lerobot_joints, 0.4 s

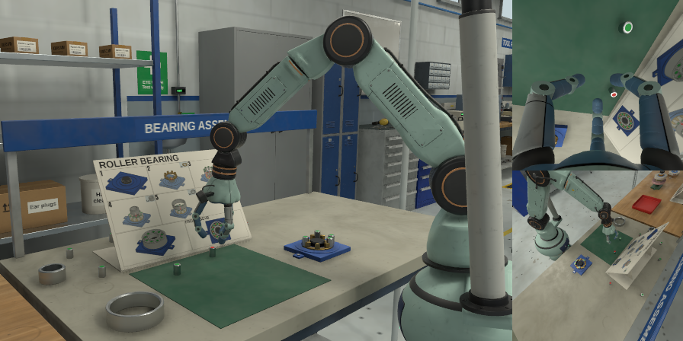R joints -9 27 100 -2 38 41, 527 87 973, 14 2 -99, 86 -50 12, 44, tips 0 -30 147, 26 15 147, -26 15 146. Torso joints 294. Base. Camera -72 1038 1327, 45 -88 -17, -89 -46 1
{"j1.pos": -9.5, "j2.pos": 27.4, "j3.pos": 99.5, "j4.pos": -2.4, "j5.pos": 38.3, "j6.pos": 41.0, "grip.pos": 31, "thumb_x.pos": 0.0, "thumb_y.pos": -30.2, "thumb_z.pos": 146.7, "index_x.pos": 26.0, "index_y.pos": 14.8, "index_z.pos": 146.7, "middle_x.pos": -26.2, "middle_y.pos": 15.1, "middle_z.pos": 146.4, "t1.pos": 294.4, "forward.pos": 0.0, "left.pos": 0.0, "turn_left.pos": 0.0}

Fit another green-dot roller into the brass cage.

{"j1.pos": -14.8, "j2.pos": 41.3, "j3.pos": 75.2, "j4.pos": -1.9, "j5.pos": 54.8, "j6.pos": 45.4, "grip.pos": 31, "thumb_x.pos": 0.0, "thumb_y.pos": -30.0, "thumb_z.pos": 146.7, "index_x.pos": 26.4, "index_y.pos": 15.0, "index_z.pos": 146.7, "middle_x.pos": -26.3, "middle_y.pos": 15.4, "middle_z.pos": 146.4, "t1.pos": 294.4, "forward.pos": -0.2, "left.pos": 0.0, "turn_left.pos": 0.0}
